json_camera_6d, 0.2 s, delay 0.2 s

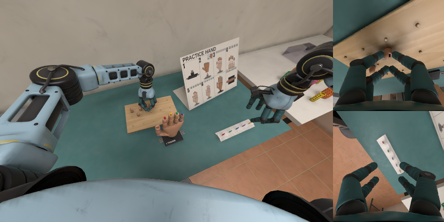R 350 10 432, 0 55 83, 14 -83 55, 45, tips 19 -31 131, 19 31 131, -19 31 131, -19 -31 131. L -110 -21 648, -5 77 63, 99 14 -9, 14, tips 19 14 130, 19 -16 131, -19 -4 130, -19 8 130. Base. Camera 566, 0 -55 -83
{"right": {"position": [0.350, 0.010, 0.432], "rotation": [-0.989, -0.119, 0.082, 0.145, -0.825, 0.546], "gripper": 0.045, "thumb": [0.019, -0.031, 0.131], "index": [0.019, 0.031, 0.131], "middle": [-0.019, 0.031, 0.131], "ring": [-0.019, -0.031, 0.131]}, "left": {"position": [-0.110, -0.021, 0.648], "rotation": [0.156, -0.619, 0.770, 0.986, 0.137, -0.090], "gripper": 0.014, "thumb": [0.019, 0.014, 0.130], "index": [0.019, -0.016, 0.131], "middle": [-0.019, -0.004, 0.130], "ring": [-0.019, 0.008, 0.130]}, "base": [0.000, 0.000, 0.000]}

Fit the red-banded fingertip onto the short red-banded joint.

{"right": {"position": [0.350, 0.009, 0.432], "rotation": [-0.989, -0.120, 0.081, 0.145, -0.825, 0.546], "gripper": 0.045, "thumb": [0.019, -0.031, 0.131], "index": [0.019, 0.032, 0.131], "middle": [-0.019, 0.032, 0.131], "ring": [-0.019, -0.031, 0.131]}, "left": {"position": [-0.101, -0.039, 0.583], "rotation": [0.282, -0.595, 0.753, 0.955, 0.246, -0.164], "gripper": 0.000, "thumb": [0.019, -0.012, 0.116], "index": [0.019, 0.021, 0.107], "middle": [-0.019, 0.028, 0.105], "ring": [-0.019, -0.025, 0.106]}, "base": [0.000, 0.000, 0.000]}
